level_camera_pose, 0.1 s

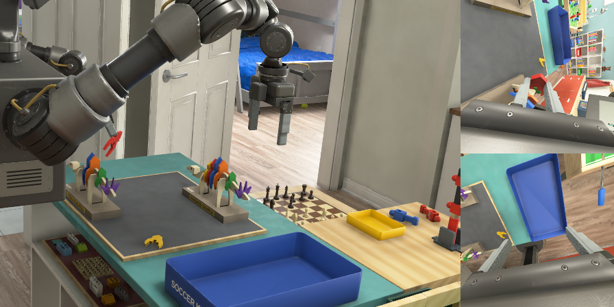R 119 412 1475, 0 100 0, 50 0 -86, 110. L -300 596 1954, 51 58 -64, -6 -71 -70, 28. Camera 1577, 3 30 95, 100 -9 0
R530603619500600500550500414110 L425649739551558436494429430028

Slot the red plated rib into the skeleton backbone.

L416646741545560433464444425018
